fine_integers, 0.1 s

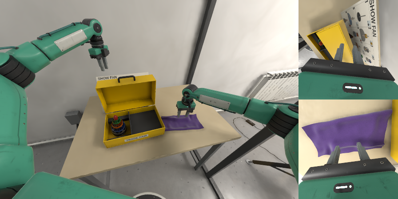R 658 -124 81, 0 0 -100, -28 96 0, 50. L 685 417 379, 0 0 -100, 100 -8 0, 26. Base. Camera 140 18 630, 75 15 -64, 20 -98 0
65807,-12423,8055,4398,-31077,61,4961,68479,41658,37877,23110,21273,16,2582,0,0,0

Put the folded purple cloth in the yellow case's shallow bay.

65716,-12413,7559,4262,-31090,67,4961,68476,41664,37893,23108,21271,13,2582,2,-3,0
